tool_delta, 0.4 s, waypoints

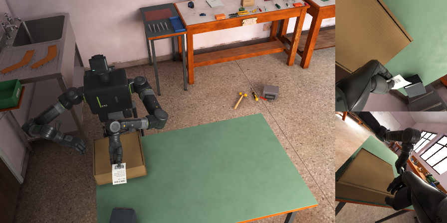R -611 1315 1113, 26 96 -6, 96 -27 -12, 13, tips 15 30 124, 21 58 126, 4 58 125, -13 59 121, -28 62 109. L -376 1315 993, 8 38 -92, 10 -92 -38, 0, tips 13 -45 122, 17 -54 126, 4 -57 126, -13 -65 122, -27 -67 109. Base. Camera 1499, -6 68 73, 100 8 0

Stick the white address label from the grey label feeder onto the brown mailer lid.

R498522509505505484493t500505500i500497500m500498500r500498500l500498500 L491473429508507495501t506478489i502513495m500504498r500500500 B500500500
